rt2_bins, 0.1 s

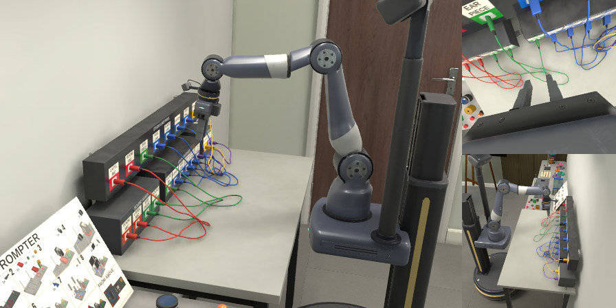R 546 100 254, 17 0 -99, 1 -100 0, 31. Base. Camera 92 1609 758, 21 -92 -34, -97 -24 3

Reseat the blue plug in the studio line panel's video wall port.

1 128 128 128 128 128 128 182 128 128 128
